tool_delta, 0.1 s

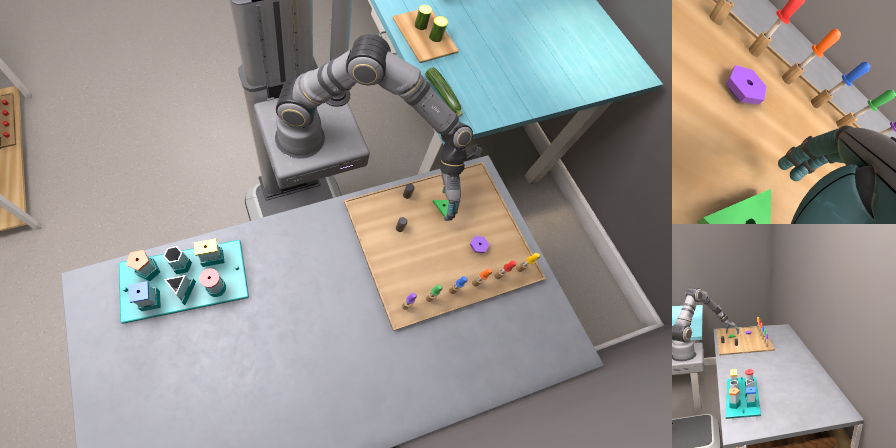R 370 1118 576, 0 100 0, 2 0 -100, 75, tips 12 -4 104, 20 83 105, 5 83 105. Base. Camera 1988, 4 91 41, 100 -4 0

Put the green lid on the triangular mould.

R500500511500500500479t500512500i500488500m500488500 B500500500
